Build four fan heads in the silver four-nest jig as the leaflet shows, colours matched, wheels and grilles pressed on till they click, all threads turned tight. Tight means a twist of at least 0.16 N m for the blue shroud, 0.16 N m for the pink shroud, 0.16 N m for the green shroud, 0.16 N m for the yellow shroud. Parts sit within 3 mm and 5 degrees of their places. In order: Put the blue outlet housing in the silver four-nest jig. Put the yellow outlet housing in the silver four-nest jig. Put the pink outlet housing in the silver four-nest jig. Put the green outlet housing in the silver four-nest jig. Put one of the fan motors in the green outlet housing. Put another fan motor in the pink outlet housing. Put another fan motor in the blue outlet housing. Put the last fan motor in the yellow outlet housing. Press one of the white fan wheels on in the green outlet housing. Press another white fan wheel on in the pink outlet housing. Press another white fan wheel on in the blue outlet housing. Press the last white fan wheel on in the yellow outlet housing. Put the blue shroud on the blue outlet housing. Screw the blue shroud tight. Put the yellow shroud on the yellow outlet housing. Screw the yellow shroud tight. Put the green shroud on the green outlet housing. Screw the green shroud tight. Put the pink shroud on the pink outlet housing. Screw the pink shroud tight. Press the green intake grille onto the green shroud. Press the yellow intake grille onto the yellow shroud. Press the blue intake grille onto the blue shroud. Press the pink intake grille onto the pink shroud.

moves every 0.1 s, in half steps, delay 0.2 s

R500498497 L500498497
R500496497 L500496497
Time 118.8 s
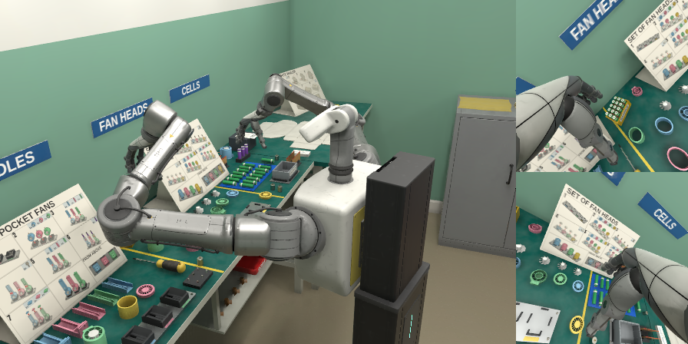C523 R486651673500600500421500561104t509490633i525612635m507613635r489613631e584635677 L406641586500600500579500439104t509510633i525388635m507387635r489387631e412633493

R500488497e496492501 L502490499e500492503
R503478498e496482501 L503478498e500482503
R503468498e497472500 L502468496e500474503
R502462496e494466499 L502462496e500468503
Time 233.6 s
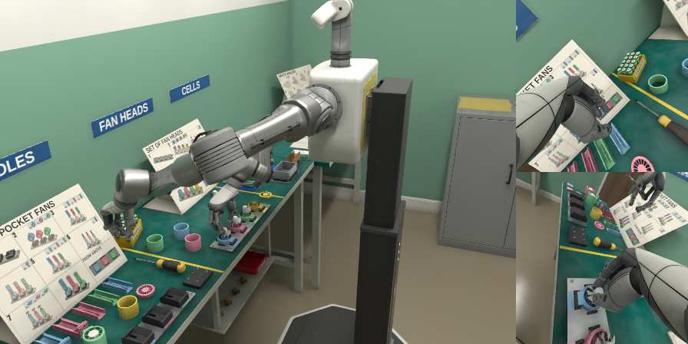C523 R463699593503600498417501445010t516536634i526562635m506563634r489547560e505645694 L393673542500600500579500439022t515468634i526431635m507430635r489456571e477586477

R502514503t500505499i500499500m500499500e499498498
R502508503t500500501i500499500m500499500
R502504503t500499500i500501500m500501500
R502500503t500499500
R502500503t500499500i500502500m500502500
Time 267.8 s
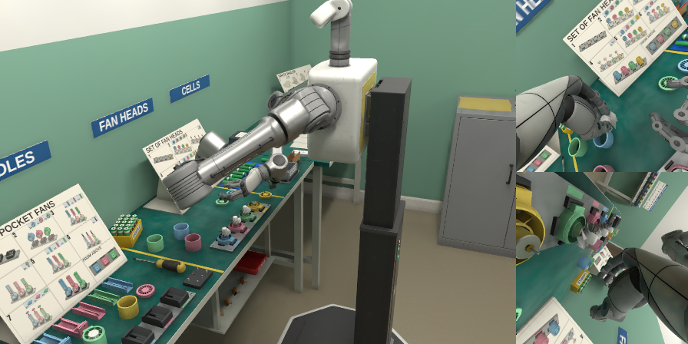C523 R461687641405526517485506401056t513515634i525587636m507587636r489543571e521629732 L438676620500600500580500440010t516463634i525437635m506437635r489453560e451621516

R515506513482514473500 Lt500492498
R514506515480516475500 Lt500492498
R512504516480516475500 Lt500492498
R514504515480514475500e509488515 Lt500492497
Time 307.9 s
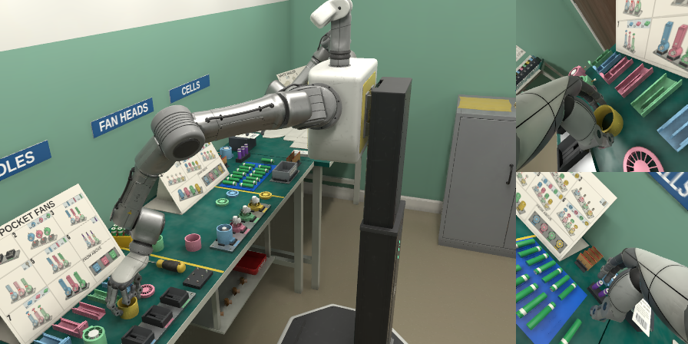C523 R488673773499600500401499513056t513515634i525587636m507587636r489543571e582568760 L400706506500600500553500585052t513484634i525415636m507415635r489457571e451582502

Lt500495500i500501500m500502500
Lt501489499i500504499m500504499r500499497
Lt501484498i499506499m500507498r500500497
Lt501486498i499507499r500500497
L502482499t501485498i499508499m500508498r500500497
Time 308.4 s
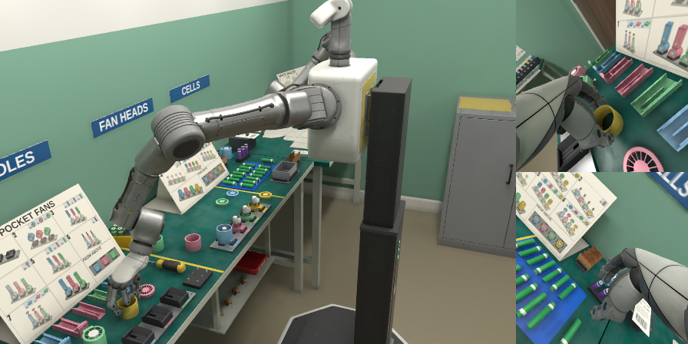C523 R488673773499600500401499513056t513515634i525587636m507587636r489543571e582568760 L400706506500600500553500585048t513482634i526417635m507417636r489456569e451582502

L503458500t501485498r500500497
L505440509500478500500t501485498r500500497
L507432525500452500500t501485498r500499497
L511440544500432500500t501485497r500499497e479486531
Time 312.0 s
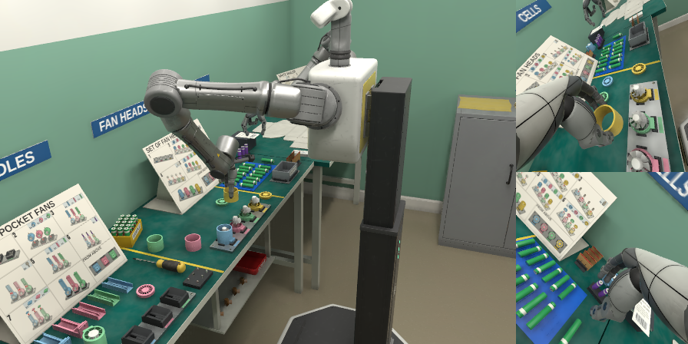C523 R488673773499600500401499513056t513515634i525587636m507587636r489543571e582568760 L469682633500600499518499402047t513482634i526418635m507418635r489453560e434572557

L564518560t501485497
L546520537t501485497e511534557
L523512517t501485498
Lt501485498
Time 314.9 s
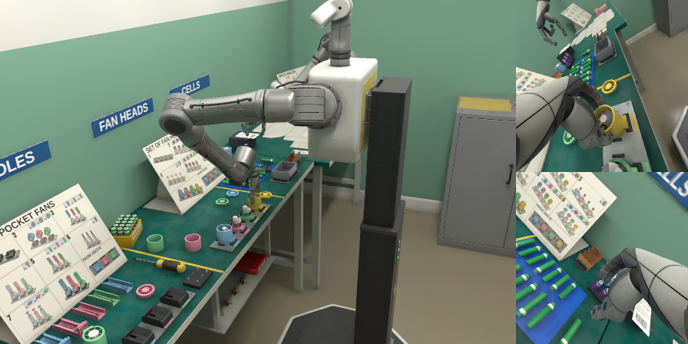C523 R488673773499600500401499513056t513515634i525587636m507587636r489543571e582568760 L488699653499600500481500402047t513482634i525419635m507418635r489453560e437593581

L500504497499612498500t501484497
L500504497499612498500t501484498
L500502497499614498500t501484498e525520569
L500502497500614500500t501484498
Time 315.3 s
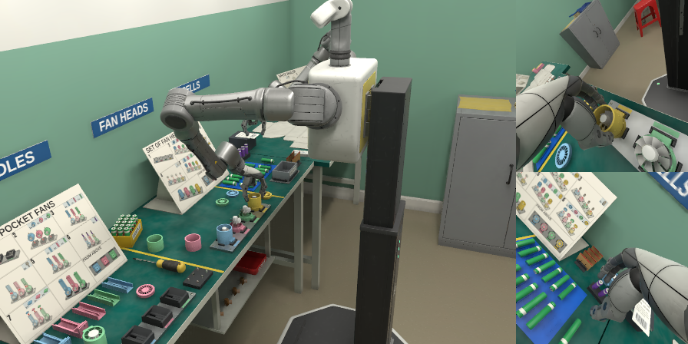C523 R488673773499600500401499513056t513515634i525587636m507587636r489543571e582568760 L488699653499600501414500449047t513482634i526418635m507418635r489453560e437590585

L500504497498612501500t501484498
L500504497498612501500t501485498e550518595
L499502498498612501500t501485498
L500502497497612502500t501485498e557516584
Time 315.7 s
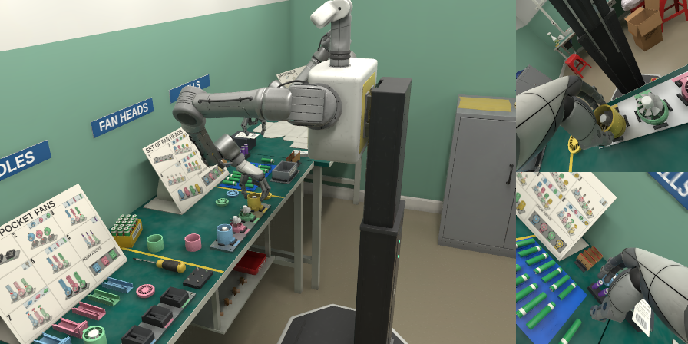C523 R488673773499600500401499513056t513515634i525587636m507587636r489543571e582568760 L488699653500600501405500531047t513482634i526418635m507418635r489453560e444592601

L502504499498612504500t501485498
L502504499500614503500t501484497
L502504496500614503500t501485498e547506552
L503504498498614501500t501485498e526538520
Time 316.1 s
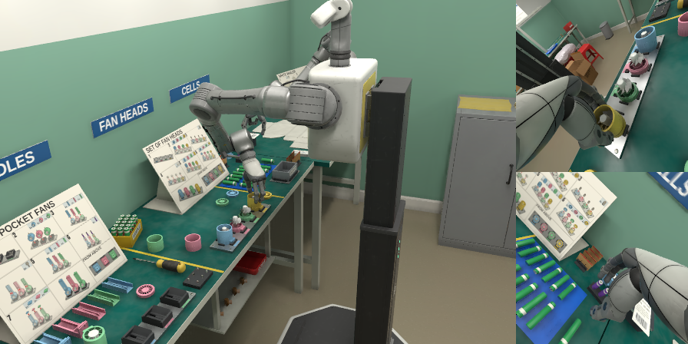C523 R488673773499600500401499513056t513515634i525587636m507587636r489543571e582568760 L488700653501600501460499592047t513482634i526418635m507418635r489453560e455594618

L503504498498612501500t501485498e510552500
L502504499501612504500t501485498e506540498
L502504499501602504500t501485498e503522498
L502502499500582503500t501484498
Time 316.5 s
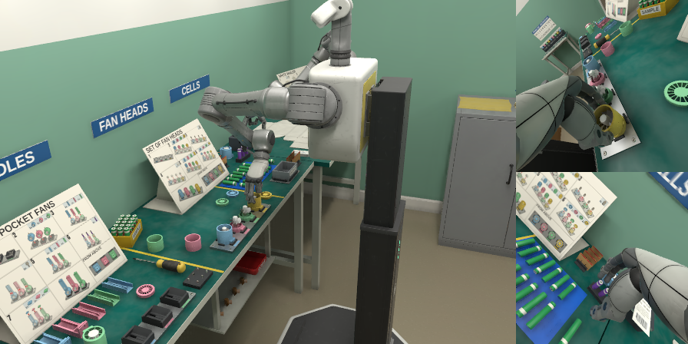C523 R488673773499600500401499513056t513515634i525587636m507587636r489543571e582568760 L488700653501600500552499585047t513482634i526418635m507418635r489453560e460599623

L502502499501554502500t501484498
L502502499501524502500t501485498
Lt501485497
Lt501485497
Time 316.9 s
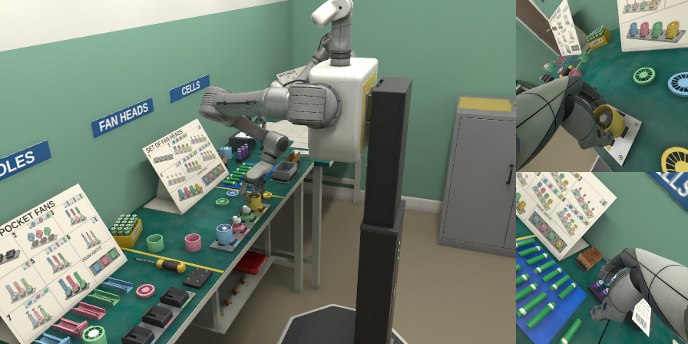C523 R488673773499600500401499513056t513515634i525587636m507587636r489543571e582568760 L488700653500600500582500557047t513482634i526418635m507418635r489453560e461597624

Lt501485498
Lt500492499i500504499m500504499
Lt500500501i500500501m500501500
L502500499500486500500t500501500i500499500m500499500
L502500499500462500500e496530488
L502500499500432500500t500500499i500499500m500499500
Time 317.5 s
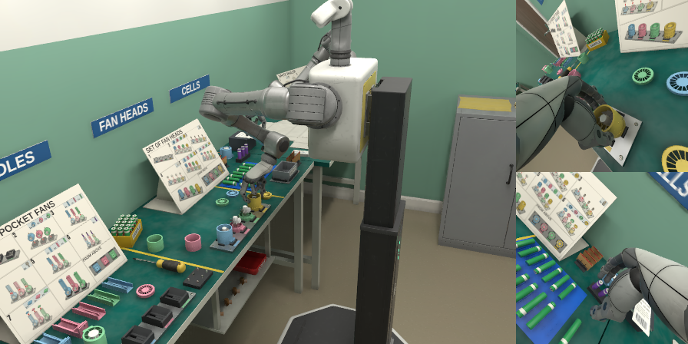C523 R488673773499600500401499513056t513515634i525587636m507587636r489543571e582568760 L488700653500600500580500560050t513483634i526417636m507417636r489453560e461598624

L500498497500406500500t500501500i500499500m500499500
L500496497502394499500t499504500i500496500m500496500
L502496496502390499500m500496500
L500496497500390500500t500502500
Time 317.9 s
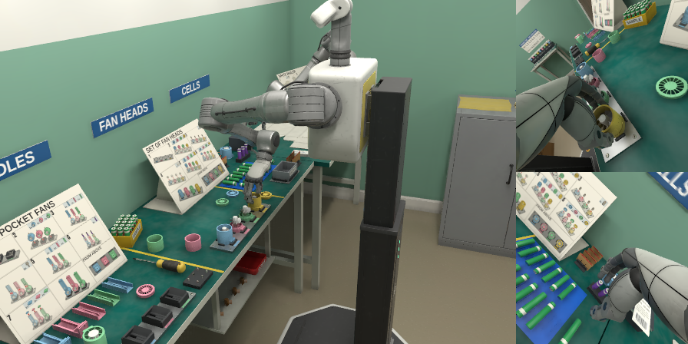C523 R488673773499600500401499513056t513515634i525587636m507587636r489543571e582568760 L488699653500600500537500593052t513484634i526416636m507415636r489453560e459605620

L500498497500390500500r500502504
L500500497502390499500r500501505
L499500496502388499500r500501506
L499500496502388499500r500501506
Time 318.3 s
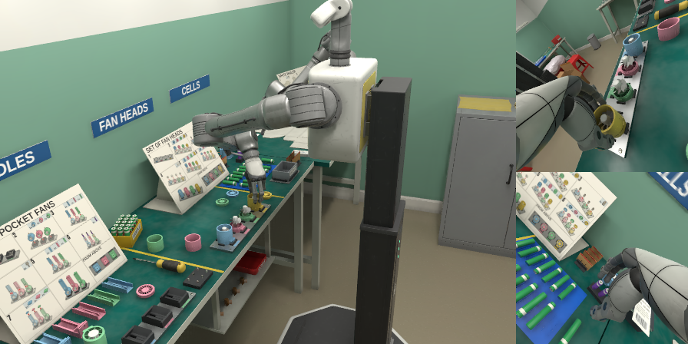C523 R488673773499600500401499513056t513515634i525587636m507587636r489543571e582568760 L488699653500600499446500584059t512487634i526413635m507412636r489455564e452617604

L500498497503390500500
L502498496503390500500r500502504
L502498496502388499500r500501502
L500498497504388499500
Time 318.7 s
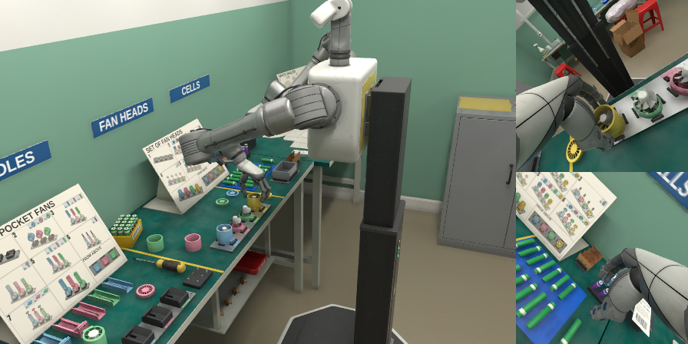C523 R488673773499600500401499513056t513515634i525587636m507587636r489543571e582568760 L488699653499600499403499525059t512487634i526413635m507412636r489456570e447623589

L500498497503390500500
L502496499504396499500
L503496498504406499500
L505496496503416500500e501504452
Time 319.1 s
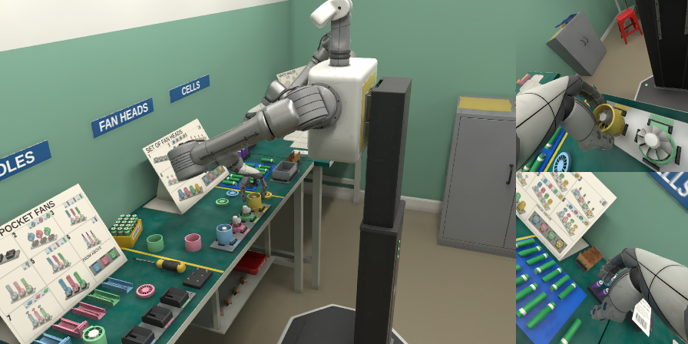C523 R488673773499600500401499513056t513515634i525587636m507587636r489543571e582568760 L487700653500600498417499445059t512487634i526413635m507412636r489457571e443625566

L506496498503432500500e519544453
L507496500504450499500e547590446
L506494501504458502500e596648438
L503496500502458503500e641676447
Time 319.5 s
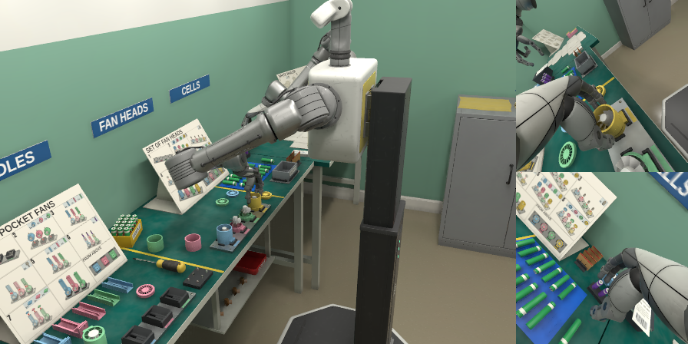C523 R488673773499600500401499513056t513515634i525587636m507587636r489543571e582568760 L488699653502600499465500406059t512487634i526412635m507412636r489457571e446633552

L500498497501458504500e661662470
L500498497501454504500e680642498
L500498500501444504500e704626522
L498500497498454504500e659582529
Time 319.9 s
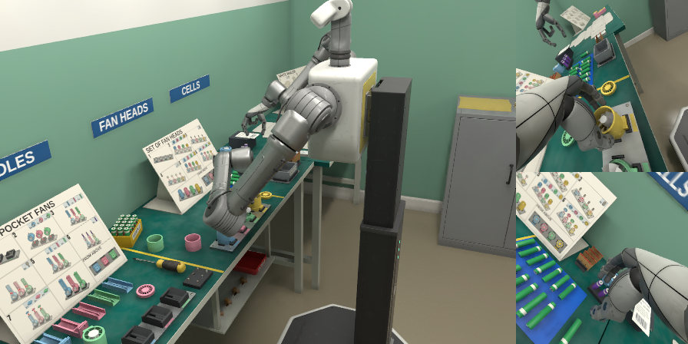C523 R488673773499600500401499513056t513515634i525587636m507587636r489543571e582568760 L488699653502600501497501400059t512487634i526412635m507412636r489457571e480667544

L499498496498478504500
hold
hold
hold
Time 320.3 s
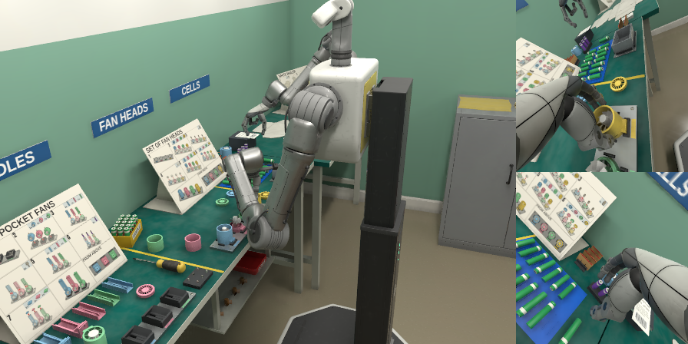C523 R488673773499600500401499513056t513515634i525587636m507587636r489543571e582568760 L488699653502600500519500402059t512487634i526412635m507412636r489457571e501678547

hold
hold
L503496498
hold
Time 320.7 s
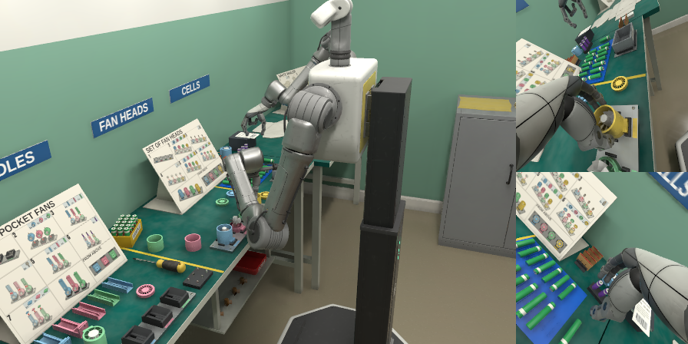C523 R488673773499600500401499513056t513515634i525587636m507587636r489543571e582568760 L488699653501600500518500402059t512487634i526412635m507412636r489457571e501678547

hold
Lm500501500
Lt501496501i500504500m500504500
Lt501495501i500505500m500505500
Lt501495500i500505500m500506500
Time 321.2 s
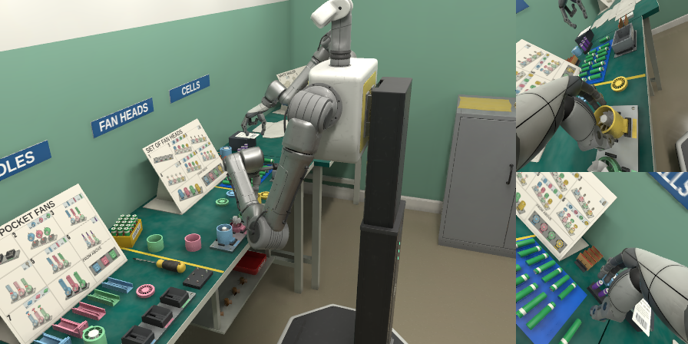C523 R488673773499600500401499513056t513515634i525587636m507587636r489543571e582568760 L488699653501600500518500402058t512487634i526413635m507412636r489457571e501678547

Lt501496500i500505500m500506500
Lt500501500i500502500m500501500
Lt500495500i499502500m500502499
Lt501488498i499504499m500505498r500500497
Lt501484497i499506499m500507498
L500498497500516500500t501485497r500500497e503502508
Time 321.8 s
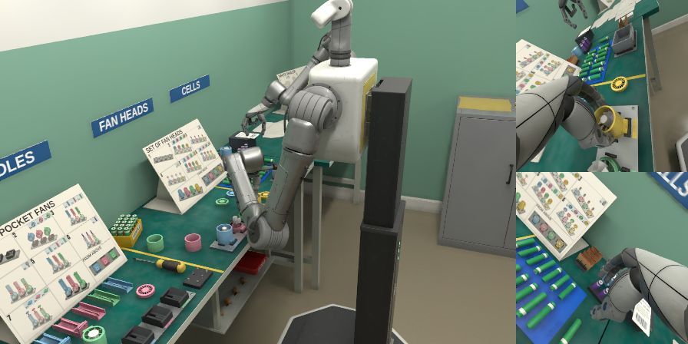C523 R488673773499600500401499513056t513515634i525587636m507587636r489543571e582568760 L488699653501600500518500402050t513483634i526418636m507417636r489457571e501678547

L500500497500542500500t501485498i499508499m500508498r500500497e485496509
L502502496500572500500t501485498m500509498r500500497
L502504496500596500500t501486498r500500497
L499506496500608500500t501485498r500499497e388444531
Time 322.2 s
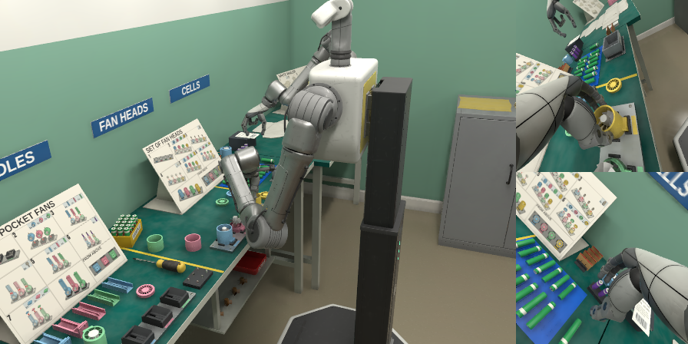C523 R488673773499600500401499513056t513515634i525587636m507587636r489543571e582568760 L488699653500600500488500401048t513482634i525418635m507417635r489456566e495676548

L499506496499612498500t501485498m500508498r500499497
L499506496499612498500t500485498r500499497
L499506496499612498500t500485498r500499498
L499504496499612498500t500485498r500499498
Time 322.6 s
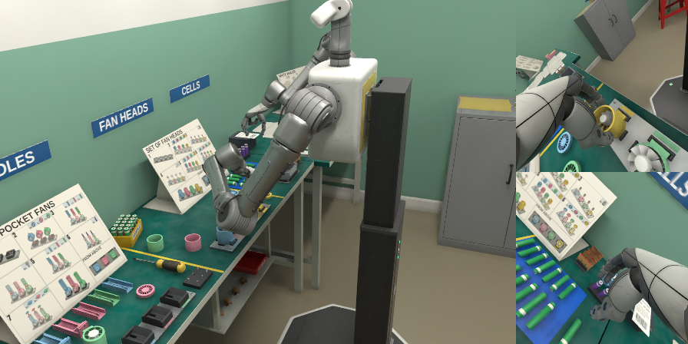C523 R488673773499600500401499513056t513515634i525587636m507587636r489543571e582568760 L488699653500600501418500442048t513482634i525419635m506418635r489455562e474664558

L499504496497612500500t500485498i500507499r500498499
L500504497498612501500t500485498e447418604
L502504499498612501500t500485498e436386610
L500504497498612501500t500484498m500507499e443368617
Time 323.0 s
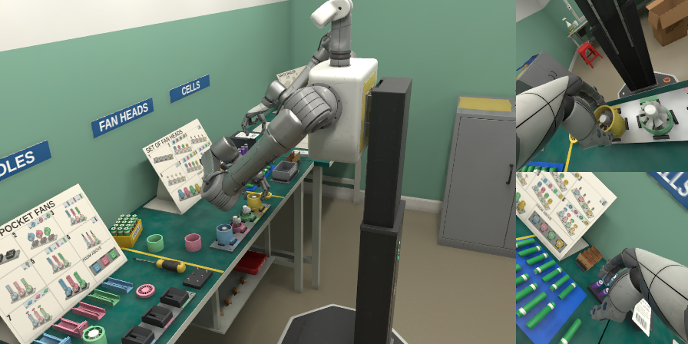C523 R488673773499600500401499513056t513515634i525587636m507587636r489543571e582568760 L488699653500600501401500513048t513482634i526419635m506418635r489454560e465655573

L498504497498612501500t500484498e474386614
L498504497498612501500t500484498e499408604
L498504497498612501500t500485498
L499504498498612501500t500485498
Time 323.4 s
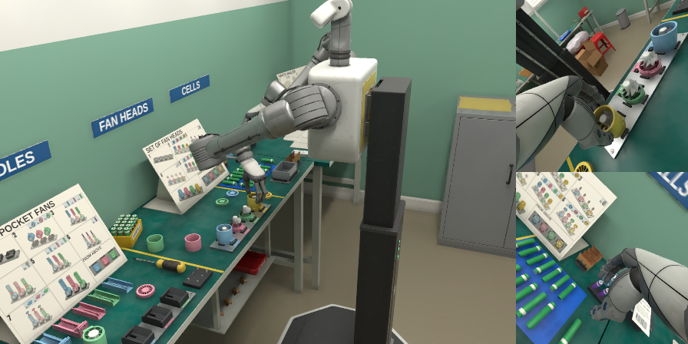C523 R488673773499600500401499513056t513515634i525587636m507587636r489543571e582568760 L488699653500600501444500583047t513482634i526419635m507418635r489453560e454630596

L499504498500612503500t500485497
L499504498500612503500t500485497
L500504497500612503500t500485498
L500504497498600501500t500485498
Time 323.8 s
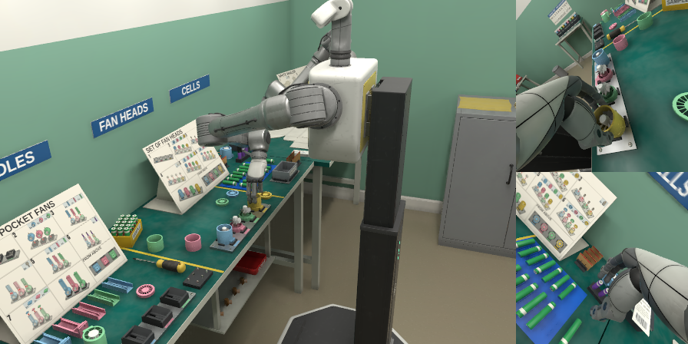C523 R488673773499600500401499513056t513515634i525587636m507587636r489543571e582568760 L488700653500600501524499597048t513482634i526419635m507418635r489453560e457616611

L500504497500580500500t500485498
L500504497501550502500t500484498
L500504497501522502500t500484498
Lt500485498
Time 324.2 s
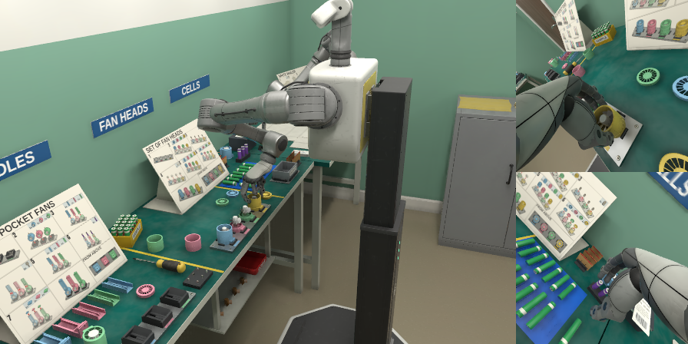C523 R488673773499600500401499513056t513515634i525587636m507587636r489543571e582568760 L488700653500600500581500559048t513482634i526419635m507418635r489453560e458604619

Lt500485498
Lt500485498m500507499
L500502497t500493500i500503500m500503500
Lt500501500i500499500m500500501
L500502497500484500500m500499500
L500502497500458500500i500499500
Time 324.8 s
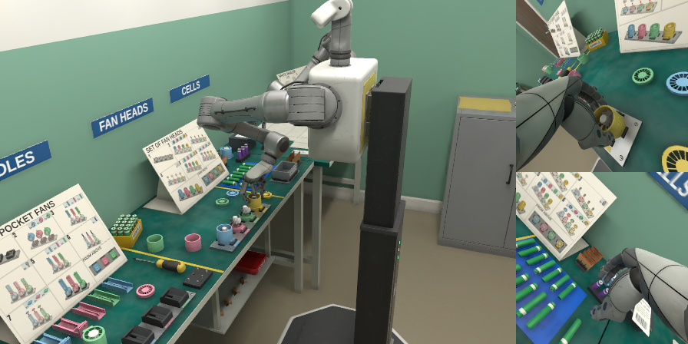C523 R488673773499600500401499513056t513515634i525587636m507587636r489543571e582568760 L488700653500600500583500557049t513483634i526419635m507418635r489453560e458604619

L500500497500428500500t500501500i500499500m500499499
L500498497500404500500i500498500m500498500
L502498496500392500500t499504500i500496500m500496500e494540472
L502498496500390500500t500503500e488530469
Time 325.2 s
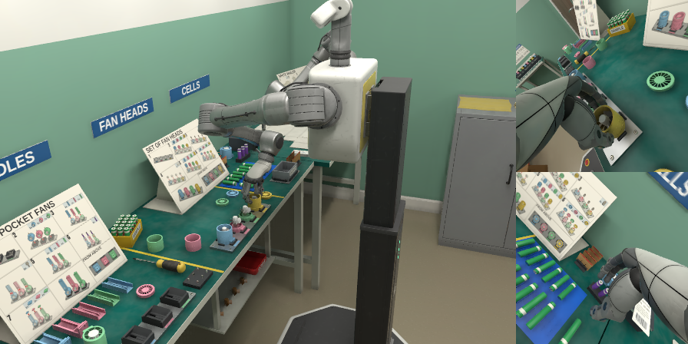C523 R488673773499600500401499513056t513515634i525587636m507587636r489543571e582568760 L488700653500600500544500590052t513485634i526417635m507415635r489453560e458612616

L500498497501390502500t500501500i500497500r500502505
L499498496503390500500i499498500m500499500r500503507
L499500496502390499500r500503507
L500500497502388499500r500501505
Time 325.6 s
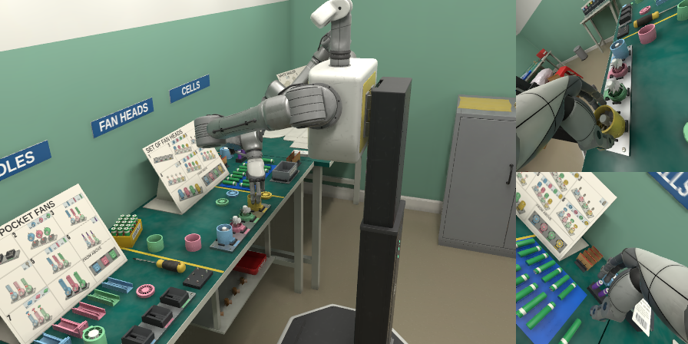C523 R488673773499600500401499513056t513515634i525587636m507587636r489543571e582568760 L488699653499600500473500596058t512487634i526413635m507412635r489455563e456617610

L500500497502388499500r500500504
L500500497502388499500
L502498496502390499500
L501498494503390500500
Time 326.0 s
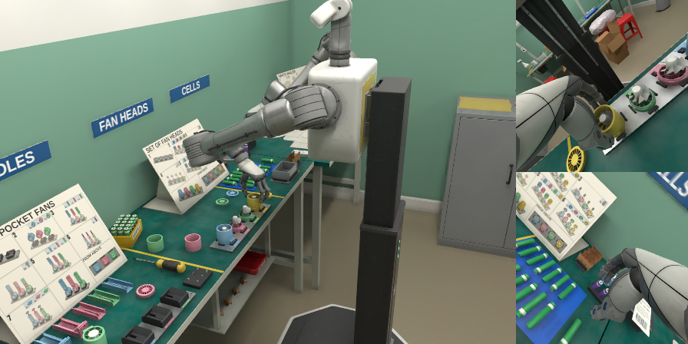C523 R488673773499600500401499513056t513515634i525587636m507587636r489543571e582568760 L488700653500600499410500543058t512487634i525412635m507412635r489456570e450626592

L501498494503388500500
L502498496503388500500
L502498499504388499500e499508410
L506498498504390499500e523542412
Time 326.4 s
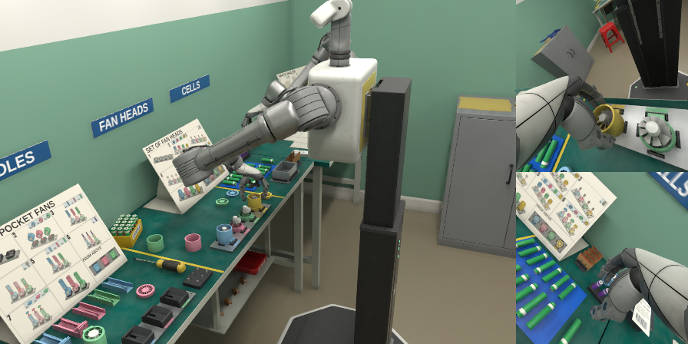C523 R488673773499600500401499513056t513515634i525587636m507587636r489543571e582568760 L487700652499600498413498451058t512487634i525412635m507412635r489456571e446631564

L506496498504404499500e553582421
L502496499503424500500e570594441
L503496500504438502500e597610458
L504496502502442503500e650646472
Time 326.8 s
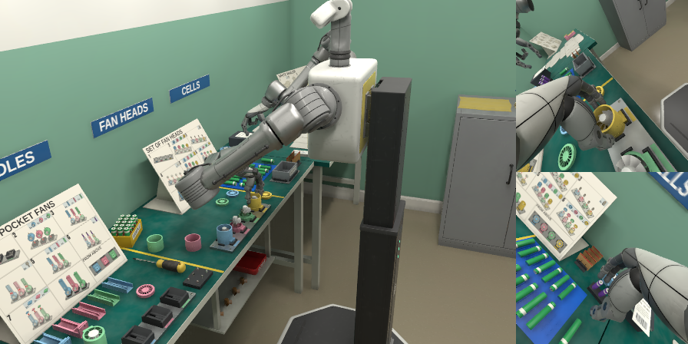C523 R488673773499600500401499513056t513515634i525587636m507587636r489543571e582568760 L488700652501600499461500408058t512487634i525412635m507412635r489456571e451640550

L502498499501440504500e702658496
L500498497501440504500e715630521
L499498496498456504500e649574527
L499498496
